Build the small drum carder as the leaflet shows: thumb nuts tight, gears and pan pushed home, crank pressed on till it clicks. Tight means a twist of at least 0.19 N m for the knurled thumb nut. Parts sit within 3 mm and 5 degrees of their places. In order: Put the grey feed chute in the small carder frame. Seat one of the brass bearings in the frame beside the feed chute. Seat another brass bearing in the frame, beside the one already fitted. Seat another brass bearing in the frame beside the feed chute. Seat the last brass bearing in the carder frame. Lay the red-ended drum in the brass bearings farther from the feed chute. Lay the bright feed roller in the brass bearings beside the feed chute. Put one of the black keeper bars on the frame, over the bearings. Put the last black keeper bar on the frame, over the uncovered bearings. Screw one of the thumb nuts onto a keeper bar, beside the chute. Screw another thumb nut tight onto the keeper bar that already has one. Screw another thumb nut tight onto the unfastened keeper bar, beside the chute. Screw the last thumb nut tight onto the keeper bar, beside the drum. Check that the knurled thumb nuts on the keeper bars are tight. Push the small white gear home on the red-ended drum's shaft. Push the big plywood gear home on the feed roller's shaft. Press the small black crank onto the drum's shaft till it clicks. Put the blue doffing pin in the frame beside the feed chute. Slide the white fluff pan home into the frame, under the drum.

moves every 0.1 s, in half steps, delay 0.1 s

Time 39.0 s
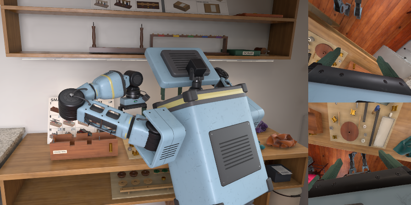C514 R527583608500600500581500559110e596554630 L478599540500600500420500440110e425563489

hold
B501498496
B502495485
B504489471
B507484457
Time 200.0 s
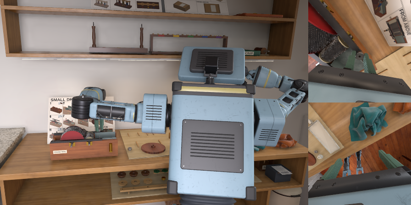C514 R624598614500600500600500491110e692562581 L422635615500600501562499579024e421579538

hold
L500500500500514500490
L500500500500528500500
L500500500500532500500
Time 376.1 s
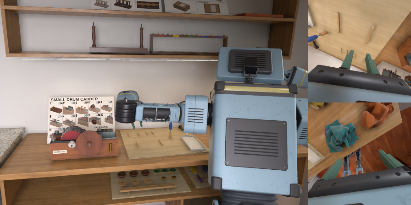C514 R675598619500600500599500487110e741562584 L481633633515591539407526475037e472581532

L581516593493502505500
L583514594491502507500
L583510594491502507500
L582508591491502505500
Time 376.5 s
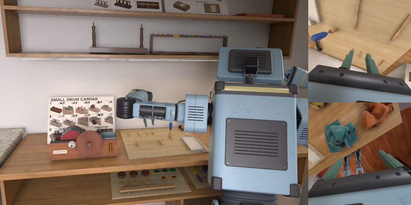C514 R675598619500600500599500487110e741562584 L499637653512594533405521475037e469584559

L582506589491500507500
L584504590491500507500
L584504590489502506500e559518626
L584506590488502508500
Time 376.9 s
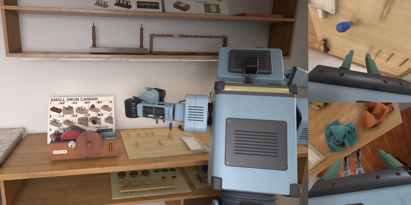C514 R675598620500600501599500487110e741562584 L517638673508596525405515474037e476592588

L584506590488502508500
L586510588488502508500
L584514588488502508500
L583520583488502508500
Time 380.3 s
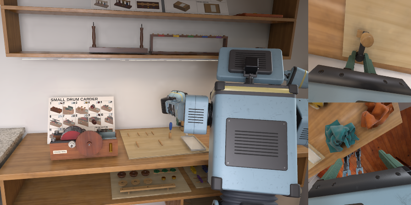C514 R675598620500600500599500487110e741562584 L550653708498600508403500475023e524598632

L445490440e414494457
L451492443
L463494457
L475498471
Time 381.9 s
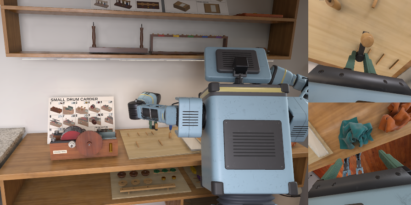C514 R651598626500600500600500504110e722562602 L501650674498600507409501460023e480597597

B495512536
B498506518
hold
hold
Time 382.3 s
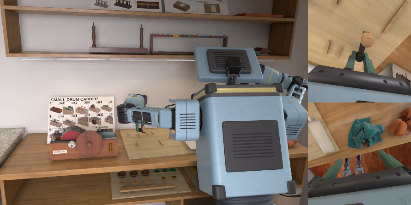C514 R633598628500600500599500515110e707562613 L479650659497600507414501449023e467597580

hold
hold
hold
hold
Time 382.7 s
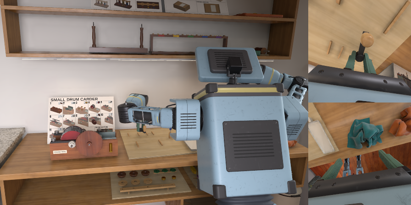C514 R634598628500600500599500515110e708562613 L480650660497600507414501450023e468597581

hold
L494492489508502503500
L484484473515504509500
L470472450520504512500
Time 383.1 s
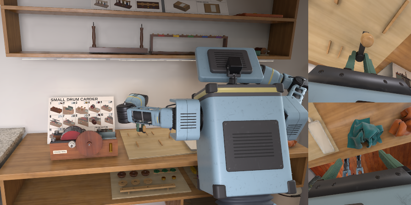C514 R634598629500600500599500515110e708562613 L479649658495599511413501450023e466597579

L463462433524504512500
L457454418528506513500
L459450410530508513500
L462448404530508513500
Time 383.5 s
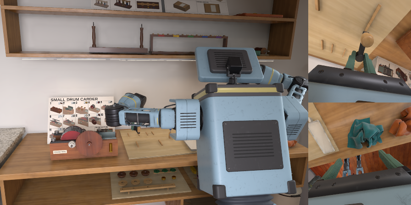C514 R634598629500600500599500515110e708562613 L471640642485594530411501454023e455594557

L464450402532506514500
L468452403534508514500
L469454399536508516500
L467462397538508517500e545466323
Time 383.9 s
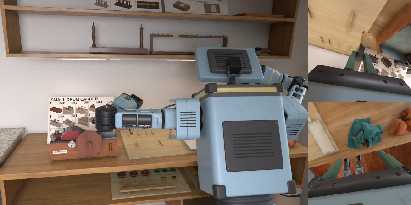C514 R634598629500600500599500515110e708562613 L463629621477581554409501459023e451587523

L463468396538508515500
L457478399536508512500
L450490402532506512500
L443502409529506509500
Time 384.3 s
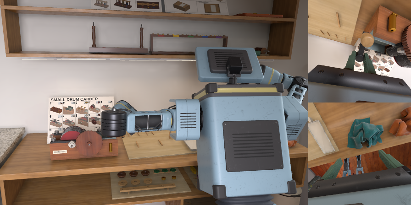C514 R634598628500600500599500515110e708562613 L455624598472560575406501465023e465580485

L434512413525506508500
L427518416521504508500
L424522422519502505500
L420528425517502505500
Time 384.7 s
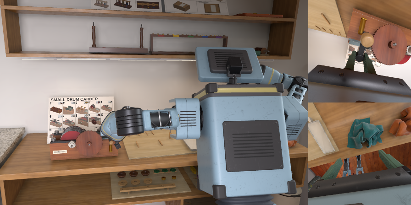C514 R634598628500600500599500515110e708562613 L440626579472543586405501468023e482573468

L415532430517504505500
L412534434519504505500
L411536438519504505500
L408536447523504506500
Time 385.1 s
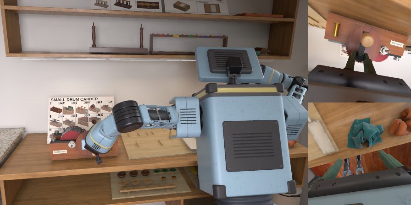C514 R634598629500600500599500515110e708562613 L421634564472530591404501471023e480569471

L408534460527504509500
L416526479533504510500
L431516498537506508500
L457504515531506507500
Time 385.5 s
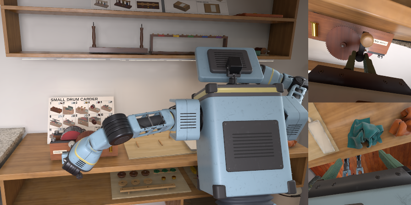C514 R634598628500600500599500515110e708562613 L402641556475507597403501475023e470583478

L480498521523502506500
L493496517513500504500
L496498511
hold
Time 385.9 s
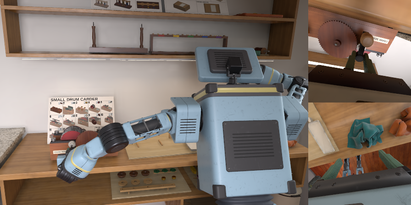C514 R634598629500600500599500515110e708562613 L398641560478492597402500478023e465595485

L499500504
hold
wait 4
L498498502
L497498504
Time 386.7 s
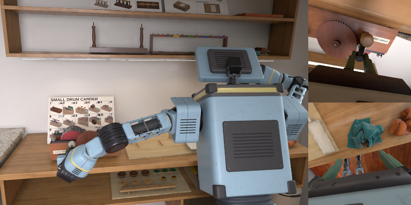C514 R634598629500600500599500515110e708562613 L398641560478492597403500478023e464595486

L495498507
L495498507500500502500
L495498507
L495498507500500502500
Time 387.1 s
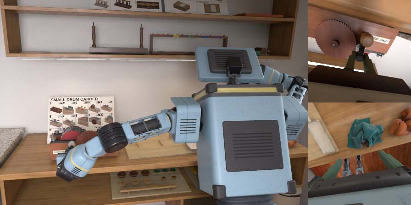C514 R634598629500600500599500515110e708562613 L397640562478492597403500478023e464595487

L495498507
L497498508
L499500508
L499500508
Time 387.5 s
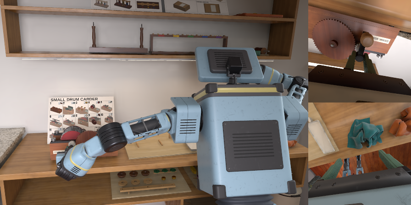C514 R634598629500600500599500515110e708562613 L396640563478492597403499478023e463595488

L497500508
L498500510
L498500510
L498498510
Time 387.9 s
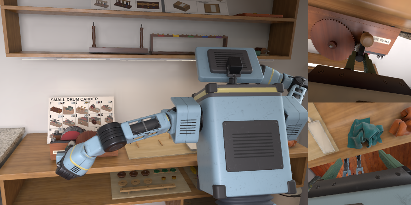C514 R634598629500600500599500515110e708562613 L395640565478492597403499478023e463596489

L498500510
L498498510
L499498508
L499500508
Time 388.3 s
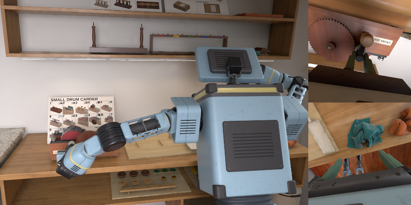C514 R634598629500600500599500515110e708562613 L395640567478492597403499478023e462596490

L498498510
L498498510
L498498510
L498498514
